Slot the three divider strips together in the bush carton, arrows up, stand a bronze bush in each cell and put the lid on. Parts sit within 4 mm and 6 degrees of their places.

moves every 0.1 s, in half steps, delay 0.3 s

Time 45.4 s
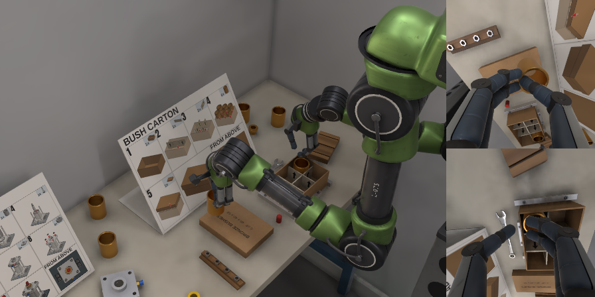C542 R561786568495600505570507429016t500483645i512516646m488516646e660742524 L505777508498600504468496595000t500507644i512494645m488494645e582742443

R417494637500512500500 L645498612502592499500
R417494637500512500500 L645500612501592497500
R415494636502512499500 L640500610501588497500
R417494636502512499500 L622500597501578497500
R419494632502510499500 L600498578501564497500
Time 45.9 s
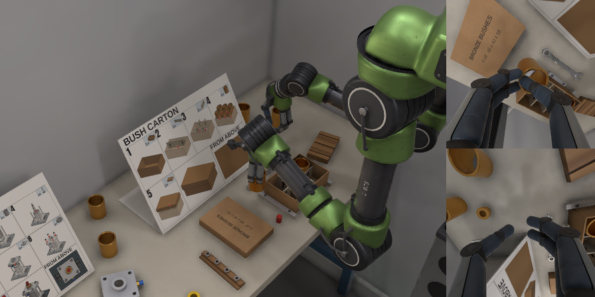C542 R545786595496600504564505423019t500481645i512518646m488518646e636740535 L531777529500600504528497596000t500507644i512494645m488494645e578742443

R430494613501510502500 L566498550501542497500
R446492590 L540498527
R467494556
R483494528 L507498501502504499500
L504498498t500481490i500516492
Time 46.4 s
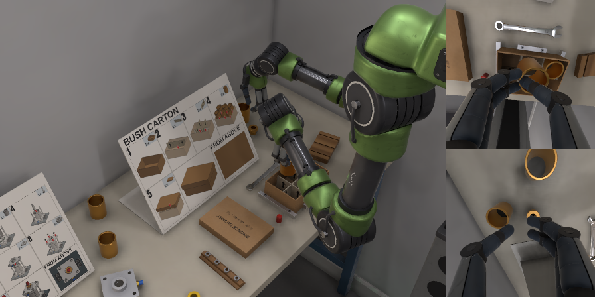C542 R529785620498600504558504419019t500481645i512518646m488518646e614730552 L551778545502600502567497574000t500507644i512494645m488494645e572742452

hold
L502498499502500499500
hold
R503502496
R505522493500502500500 L501504497505500497500
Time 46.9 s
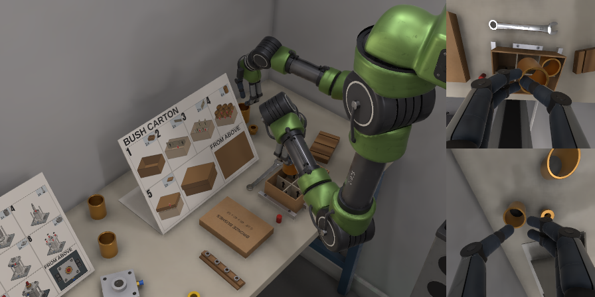C542 R526785626497600504558505418019t500481645i512518646m488518646e608726558 L552778546503600503569496573000t500507644i512494645m488494645e572742453

R509546487t500503500i500496500m500497500 L502512495510500493500
R509562487t500504500m500496500 L502518495
R506564490i500496500 L501522497
R504546494t500504500i500495500m500496500 L499520498504500498500
Rt500504500m500496500 L500522500
Rt500504500i500495500m500496500 L500534500
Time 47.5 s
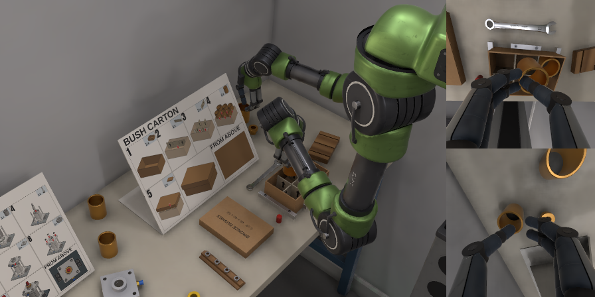C542 R527792624497600504557505418014t500484645i512515646m488515646e609726557 L553780546506600507568491572000t500507644i512494645m488494645e572742452

Rt500504500i500495500m500496500 L502550499
Rt500504500i500495500m500496500 L502562499
R502498499t500504500i500495500m500496500 L503562496
Rt500499500m500496500 L501546497
Rt500501500i500499500m500501500
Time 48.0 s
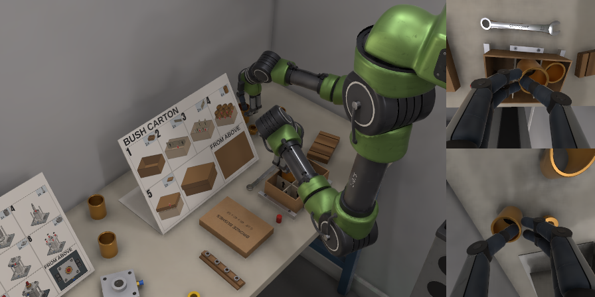C542 R527796624497600504557505418003t500489645i512508647m488510646e608726557 L552787546506600508568490572000t500507644i512494645m488494645e573742451

Rt500509496i500493497m500495498
Rt500518491i500487493m500489494
Rt500522488i500483491m500484492 L502498499
Ri500483491
Rt500515493i500487494m500488495
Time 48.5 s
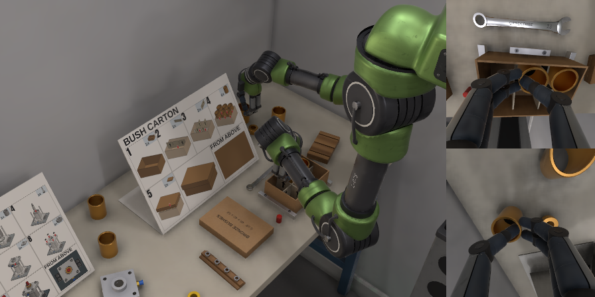C542 R527796624497600504557505418000t500492645i512506647m488507646e608726557 L552794546506600508568490572000t500507644i512494645m488494645e573742450

Rt500513493i500488494m500489495
R501494497
hold
hold
hold
R501464497 L502500499t500486493i500513494m500511495
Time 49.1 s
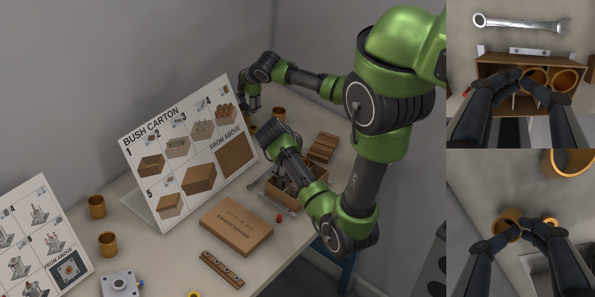C542 R527796624497600504557505418000t500493644i512505646m488506646e608726557 L552794546506600508568490572000t500507644i512494645m488494645e573742450

R503432496 Lt500495498i500504498m500504498
R506400486 Lt500501500i500499500m500499500
R517388465500498500500t500515492 L501492497
R536408427500494500500t500517491i500486493m500487493 L496470491500498500500t500501500i500499500m500499500
R553438388500492500500t500519489i500485492m500485492 L487448482500494500500t500502500i500498500m500498500
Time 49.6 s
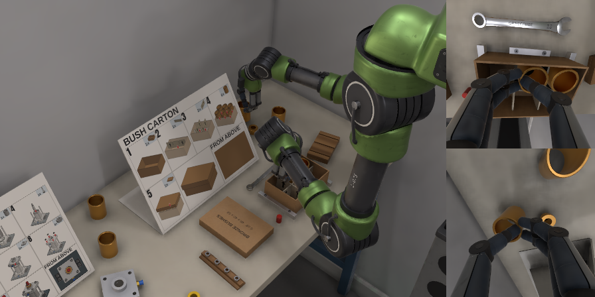C542 R527791624497600504557505418000t500492644i512505646m488506646e609727557 L552795546506600508568490572000t500508645i512493646m488494646e573742450

R567468357499490498500t500520489i500484492m500484492 L460446453500480500500t500508500i500492500m500492500
R572484341499488498500 L430458423498464501500t500509500i500491500m500491500
R570492336499488498500 L404478397498450501500
R566496333499488498500 L388488387498444501500t500504501i500496501m500495501
R559498332499488498500 L378496390498442501500
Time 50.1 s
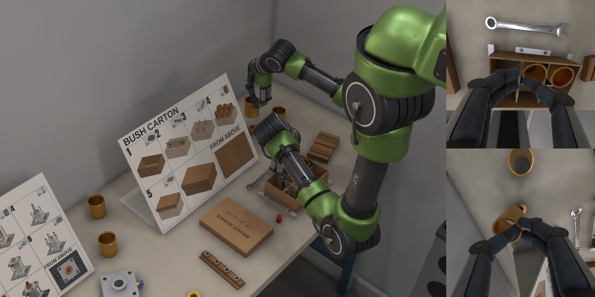C542 R534777607496600504560506420000t500493644i512505646m488506645e618734547 L549788543506599509565490576008t500513645i512488646m488488646e574742449

R555500329499488498500 L370498396496442502500
R551500329498488501500 L364500406496442502500i500499500
R548500328498490501500 L358500413496442502500
R539502328498490501500 L354500417496442502500
R527502330499490498500 L350500419496442502500
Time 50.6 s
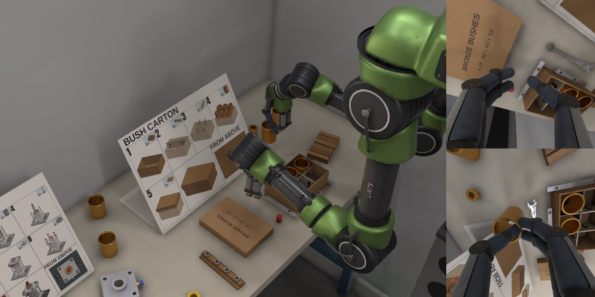C542 R546777575497600504566505425000t500493644i512504646m488506645e637741532 L527786523503600509533490594019t500519646i512482647m488482647e580742441

R512504350499490498500 L349500422496442502500
R503504377499492498500 L347500423496442502500
R499502419 L346500425496442502500
R498502454 L345498428496442502500
R500500482498498501500 L344496435498442501500
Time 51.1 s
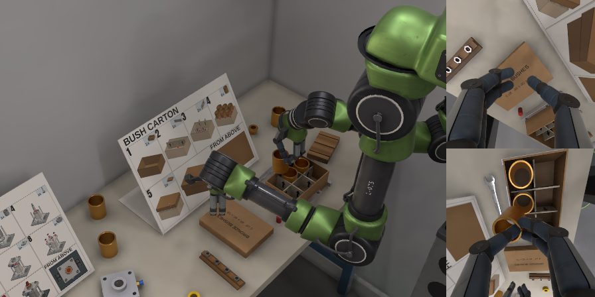C542 R551777544497600504571505430000t500493644i512504646m488506645e649742527 L498786508500600508496492600020t500519646i512482647m488482647e577742446

L343496440498442501500
L342494448498442501500
L340494453498442501500
L336492459496442502500
L339492464496442502500
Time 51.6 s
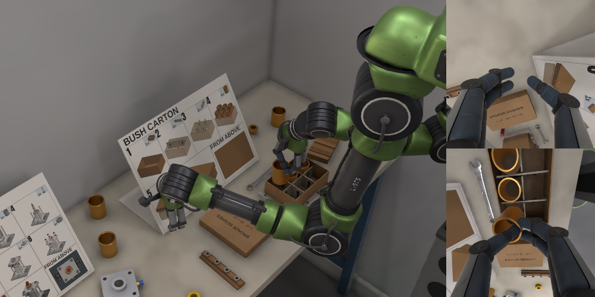C542 R550778536497600503573505431000t500493644i512504646m488506645e649742527 L468786495498600507459493591020t500519646i512482647m488482647e562741451

L360492472498450501500
L388492479498460501500
L430492487498474501500
L463494493
L488496499499494503500
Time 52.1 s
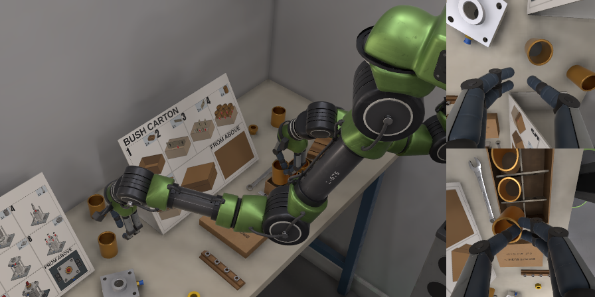C542 R550778536497600503573504431000t500493644i512504646m488506645e649742527 L438786488497600504429495570020t500519646i512482647m488482647e539735455

hold
hold
hold
hold
R502496499
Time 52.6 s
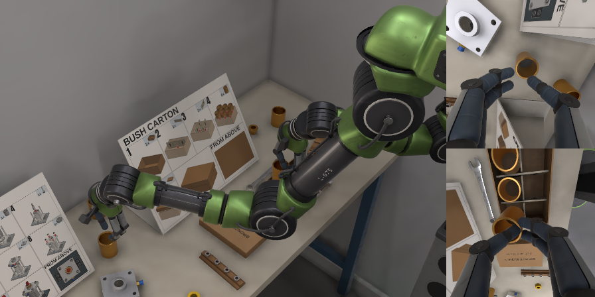C542 R551778536497600503573504431000t500493644i512504646m488506645e650742527 L432785487496600503423495564020t500519646i512482647m488482647e532732456

hold
L503496501
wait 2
R504506500505500506500 L505520493
R504514500507500510500 L509542487t500495500i500504500m500504500
R504522500507500510500 L511560486t500494500i500505500m500505500
R503522501 L508562489t500494500i500505500m500505500
R500520500 L506546495t500494500i500505500m500505500
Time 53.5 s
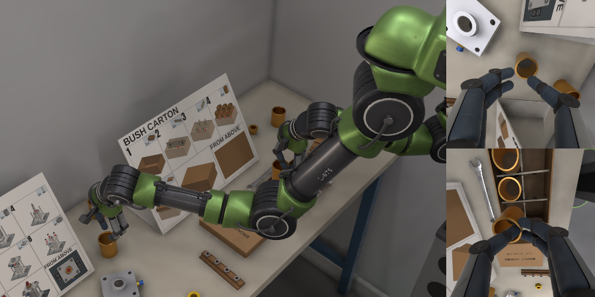C542 R550778536496600504572506431000t500493644i512504646m488506645e650742527 L432786487496600503423495564020t500519646i512482647m488482647e532732456

R500522500 Lt500494500i500505500m500505500
R500534500 Lt500494500i500505500m500505500
R502550499 Lt500499500i500505500m500505500
R502560499 Lt500500499i500505500m500506500
R504560498 Lt500494497i500503498m500503498
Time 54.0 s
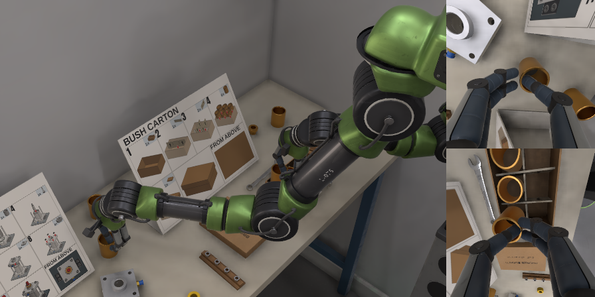C542 R550783536492600506572510432000t500493644i512504646m488506645e653742527 L432796485496600503423495564003t500510646i512489647m488490647e533732456

R504544498 Lt500485493i500508496m500508496
Lt500477488i500514493m500513493
Lt500477487i500516492m500516492
Lt500479488
Li500517491m500517491
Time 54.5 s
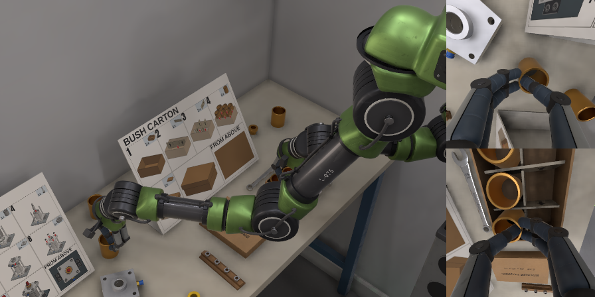C542 R550793536492600506572510432000t500493644i512505646m488506645e653742527 L433796485496600503423495564000t500506645i512493646m488493646e533732456

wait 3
R503498501 L502494499
R503500501
hold
hold
L503494501
hold
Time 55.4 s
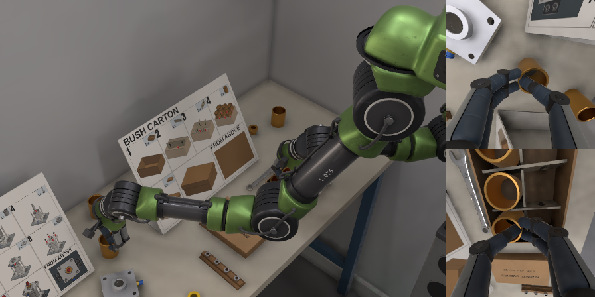C542 R550794536492599506572510432000t500493644i512505646m488506645e654742527 L432796485496600503423495564000t500505645i512493646m488493646e533732456

hold
R503498501t500510495i500491496m500492496 L503466501
Rt500501500i500499500m500499500 L504434500
Rt500499500i500501500m500501500 L514402502500502500500
R503494501 L534390506502506499500
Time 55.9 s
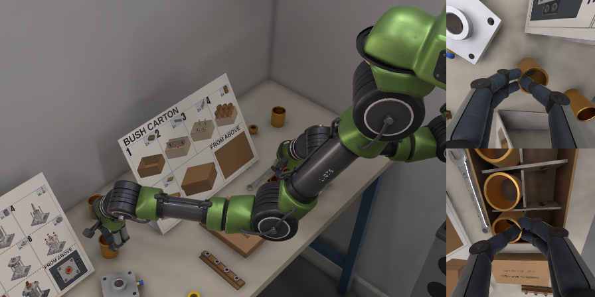C542 R550795536492599506572510432000t500493644i512505646m488506645e654742527 L432796485496600503423495564000t500506645i512493646m488493646e533732456

R503472507t500499499i500501499m500501499 L575408513500520500500
R505450520500502500500t500498499i500502499m500502499 L616436520500536500500
R505444557500514500500t500490500i500512500m500510500 L648464526500546500500
R507456599499526498500t500491501 L663482530500552500500
R509472633499536498500i500508501m500507501 L668490535499552498500
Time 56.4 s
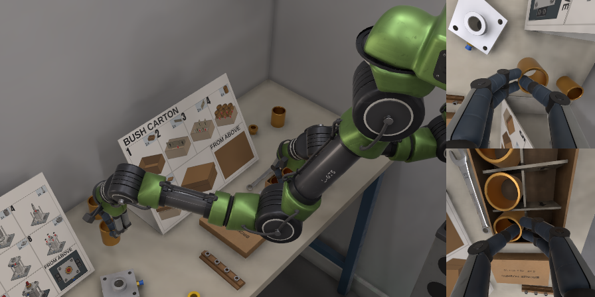C542 R550794537492599506572510432000t500491645i512507646m488508646e654742527 L436781486496600504425494566000t500506645i512493646m488493646e536734455

R509486653499540498500 L669496538499554498500
R508492660499542498500 L668498545501554497500
R510496664499542498500 L667498553501554497500
R510496664499542498500 L666498558501554497500
R511496666499542498500 L664498563502554499500
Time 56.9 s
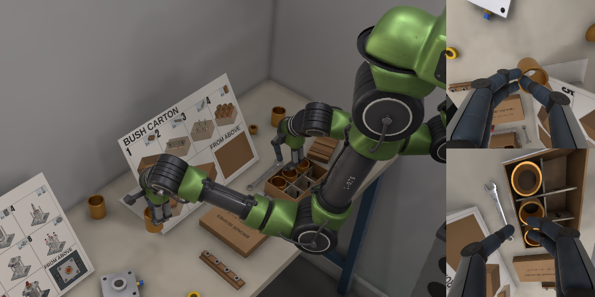C542 R551786554494600507561509421019t500482645i512518647m488517646e650742527 L465777491497600504450495586000t500506645i512493646m488493646e557740452

R510496664499542498500 L663498566502554499500
R510496664499542498500 L662498569502552499500
R510496664499542498500 L662498569501552497500
R510496659499540498500 L660498569501552497500
R509496638499536498500 L660500569501554497500
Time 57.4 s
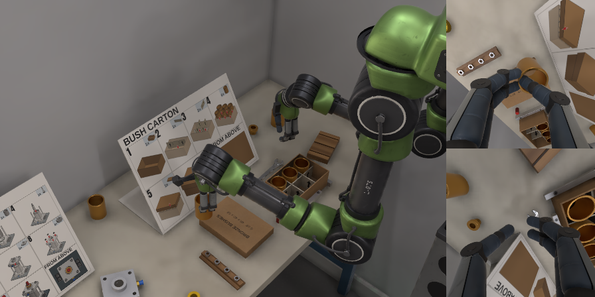C542 R552786586497600506537507407019t500481645i512518647m488518646e640741532 L496777502498600505483495598000t500506645i512493646m488493646e576742447

R507496612500528500500 L659500572501554497500
R505496571502518499500 L657500577502554499500
L654500581501554497500
L651500587502554499500
L645500594501552497500
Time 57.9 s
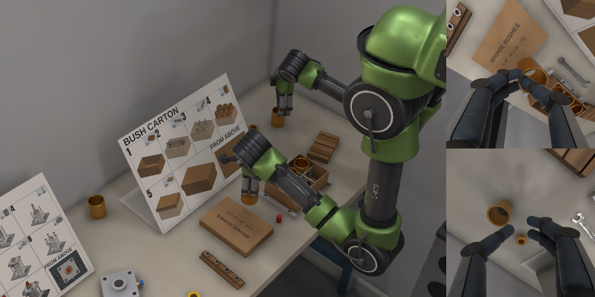C542 R554785614499600505513505401019t500481645i512518647m488518646e627737544 L526777516500600504517496598000t500506645i512493646m488493646e584741438

L640502601501552497500
L634502604501550497500t500480489m500517491
L617502595501546497500
L595500578501538497500
R502498499 L562500550
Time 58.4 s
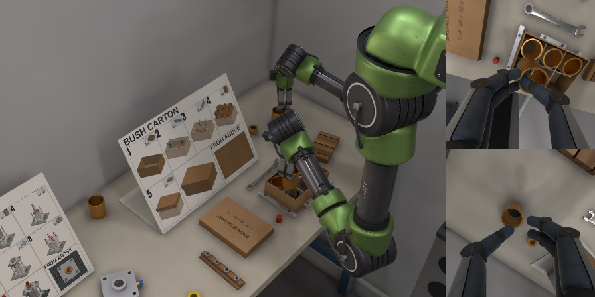C542 R554785619500600506509506401019t500481645i512518647m488518646e625736546 L554777532501600503550496587000t500506645i512493646m488493646e578741438

L535498527
hold
L505498502502502499500
hold
hold
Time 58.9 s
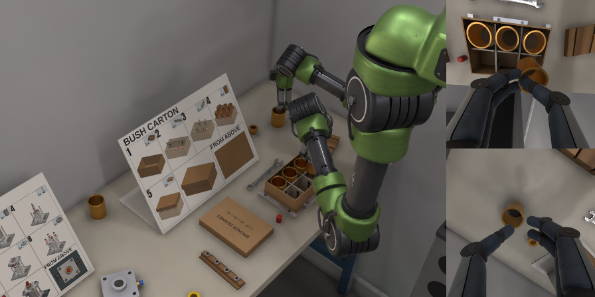C542 R554785619500600506509506401019t500481645i512518647m488518646e625736546 L571778546503600502568496573000t500506645i512493646m488494646e574742449

L502498499502500499500
hold
R501498497
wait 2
L501504497505500497500
R501498497 L503512496506500495500
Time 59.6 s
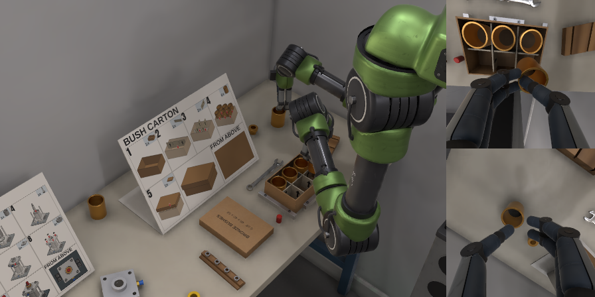C542 R554785619500600506509506401019t500481645i512518647m488518646e625736546 L571778547503600503569495573000t500506645i512493646m488494646e574742449

L503520496506500495500
L505522496
L505520497
L505522497
L505534497
L504550498
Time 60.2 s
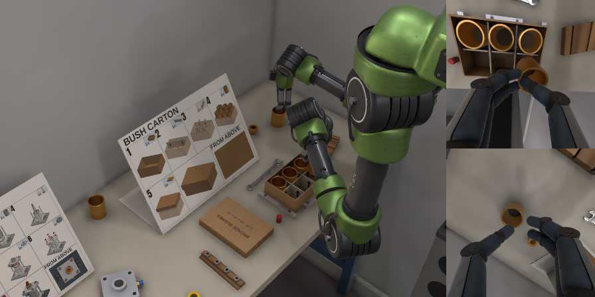C542 R554785619500600506509506401019t500481645i512518647m488518646e625736546 L572780547506600506569492572000t500506645i512493646m488494646e574742447

L503562496
L501564497
L501546497
L501526497
hold
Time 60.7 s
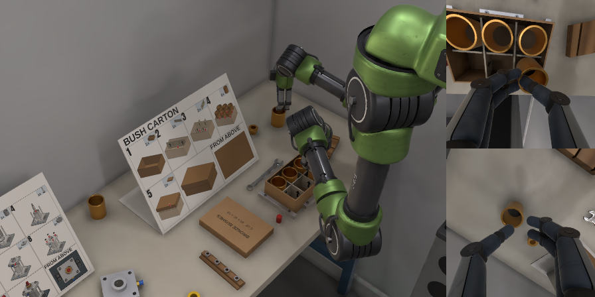C542 R554785619500600506509506401019t500481645i512518647m488518646e625736546 L572788547506600506569491572000t500506645i512493646m488494646e574742446

hold
hold
hold
hold
hold
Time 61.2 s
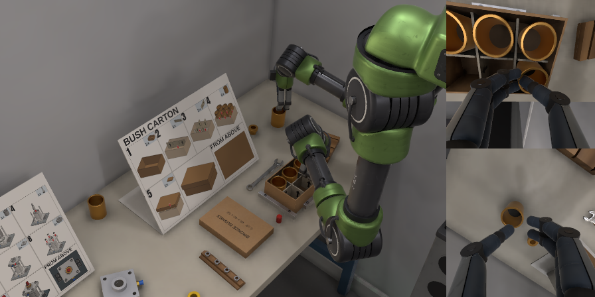C542 R554785619500600506509506401019t500481645i512518647m488518646e625736546 L572794547506600506569491572000t500506645i512493646m488494646e574742445

L499500498
hold
hold
L501498497
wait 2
L502498499t500490495i500509496m500509496
Lt500499500i500501500m500501500
Lt500501500i500499500m500499500
Lt500502500i500497500m500497500
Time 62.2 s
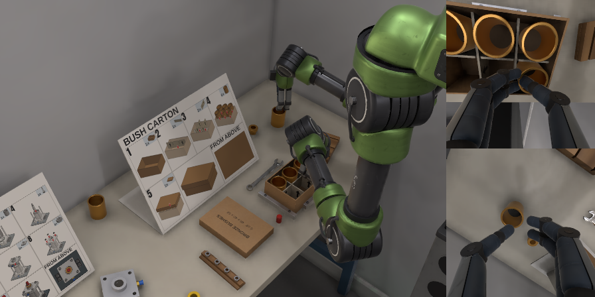C542 R554785619500600506509506401019t500481645i512518647m488518646e625736546 L572795546506600506569491572000t500506645i512493646m488494646e574742445

Lt500503499i500496499m500497499
Lt500507500i500494500m500494500
L501500497i500494500m500494500
hold
Lt500502500i500499500m500499500
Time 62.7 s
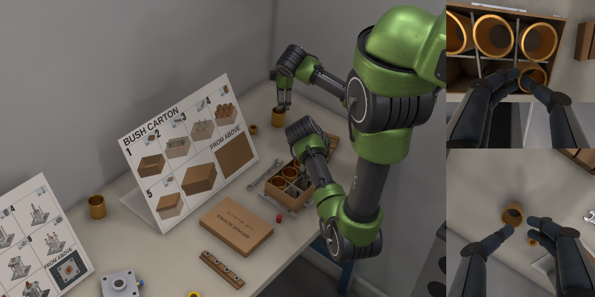C542 R554785619500600506509506401019t500481645i512518647m488518646e625736546 L572795546506600507569491572002t500509645i512490646m488490646e574742445

hold
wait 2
L497484495t500504500i500497500m500497500
L489456492500498500500
L463442474500488500500
L424448448500476500500
